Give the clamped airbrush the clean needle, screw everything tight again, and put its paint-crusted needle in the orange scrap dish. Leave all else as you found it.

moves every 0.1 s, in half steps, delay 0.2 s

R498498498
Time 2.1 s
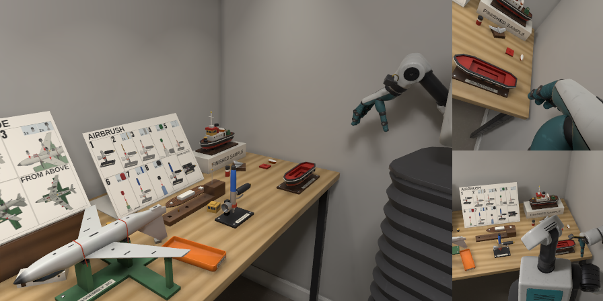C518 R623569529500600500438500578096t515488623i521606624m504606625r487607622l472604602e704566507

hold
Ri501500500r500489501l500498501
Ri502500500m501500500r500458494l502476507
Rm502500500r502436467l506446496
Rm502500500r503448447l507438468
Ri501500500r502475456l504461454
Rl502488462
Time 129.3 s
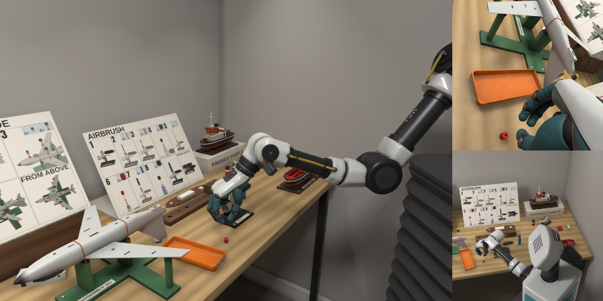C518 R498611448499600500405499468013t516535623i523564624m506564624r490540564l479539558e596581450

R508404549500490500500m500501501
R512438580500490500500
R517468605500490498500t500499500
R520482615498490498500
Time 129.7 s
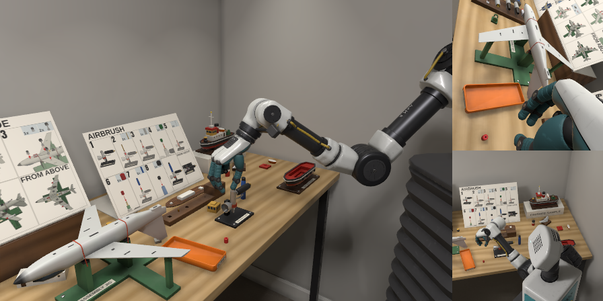C518 R499592452499600500407500462019t515530624i524565626m506564625r490540566l478539559e591577454

R519492605498490500500
R514506580500490500500
R510512550500492500500
R505508523
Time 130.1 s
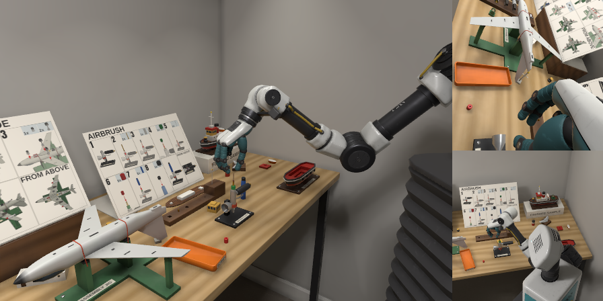C518 R502588474500600500410500456020t515529624i524564626m506565625r490540566l478539559e593575476

R503500506
hold
R502496500
hold
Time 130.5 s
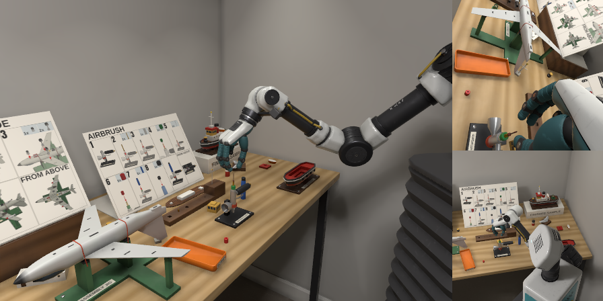C518 R503590481500600500412500453020t515529624i524564626m506565625r490540566l478539559e595574483

hold
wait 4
R500496498
hold
hold
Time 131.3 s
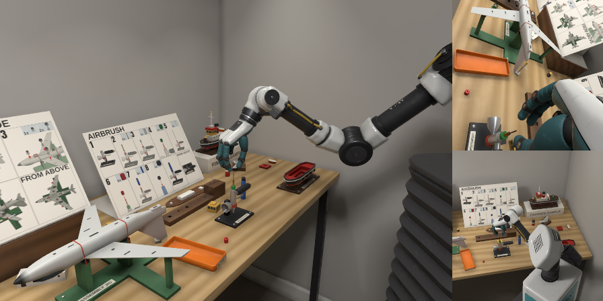C518 R503590481500600500412500453020t515529624i524564626m506565625r490540566l478539559e595574484

hold
Rt500499500i500502500m500499499
Rt500490502i499513502m499492494
Rt500477502i497524502m499481477
Rt500465500i494533500m499480461
Rt500471498i492528496m501488459
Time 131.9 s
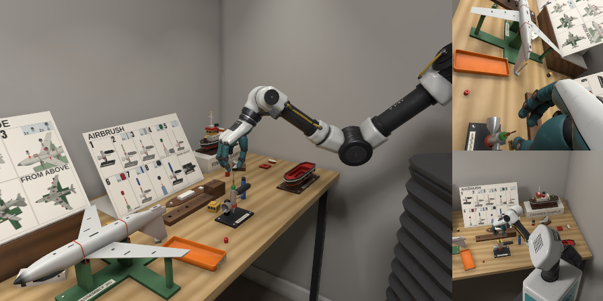C518 R503590481500600500412500453026t515524625i524572627m506560622r490540566l478539559e594574484

Rt500481497i494518496m501497476
Rt500491497m500499490
Rm500501495
Rm500501496
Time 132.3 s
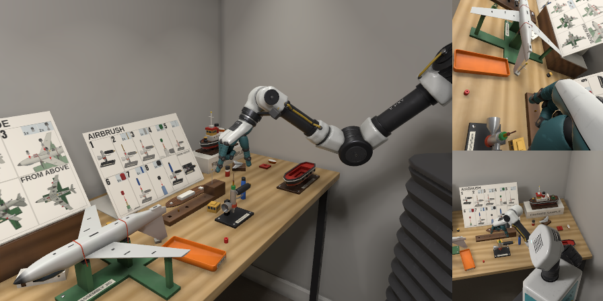C518 R503590481500600500412500453068t515490624i516604624m506543578r490540566l478539559e594574484

hold
Rt500499500
Rt500506502i500494502
Rt500517500i500482498
Rt500517498i500484499
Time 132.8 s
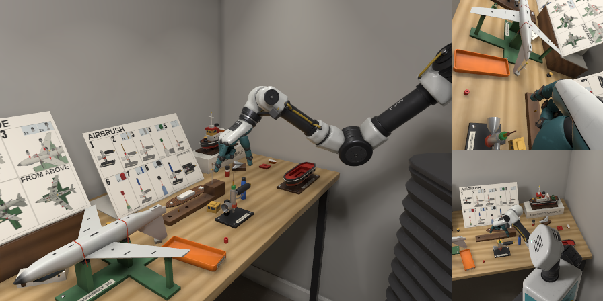C518 R503590481500600500412500453070t515489623i515605624m506544574r490540566l478539559e594574484

Rt500513495i500488494
Rt500510489i501488484
Rt501510485i501489485
Rt501512487i501490489
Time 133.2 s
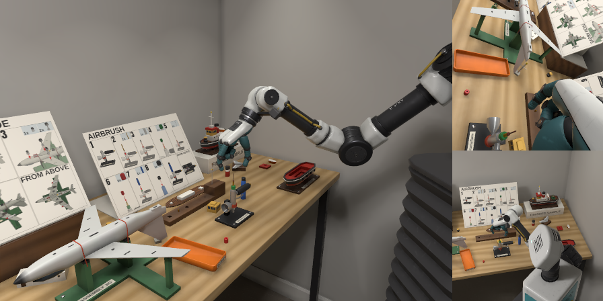C518 R503590481500600500412500453043t515507620i515586621m506544574r490540566l478539559e594574484

Rt501512493i501491497
Rt500510498i501488500
Rt501510499i501488500
Rt501507500i501495500
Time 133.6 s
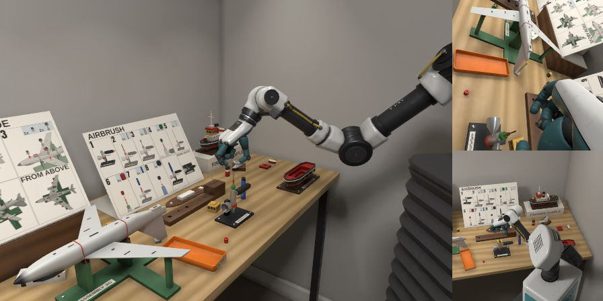C518 R503590481500600500412500453019t517523607i517569608m506544574r490540566l478539559e594574484

Ri501496500
Rt500503500i500499500
Rt499496499i500496499m500500499r500500499
Rt500497500i500499500m500500501r500500501
